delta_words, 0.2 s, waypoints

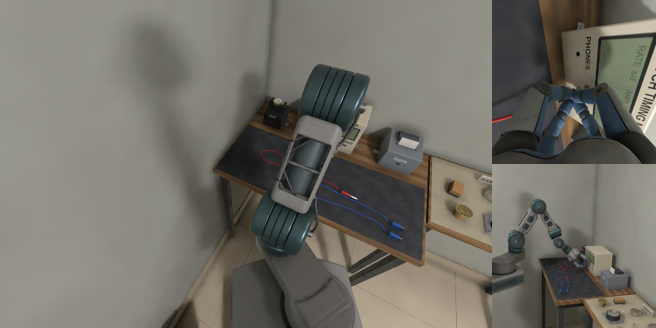R 326 654 617, 41 64 65, 84 -54 1, 5, tips 0 -16 155, 8 0 152, 0 9 153, -14 0 155. Base. Camera 1513, 0 79 61, 100 0 0

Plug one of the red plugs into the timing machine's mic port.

R right 8 up 2 away 14 tipaway 0 close 5t500531476i462500463m500462463r544500457 B501500500
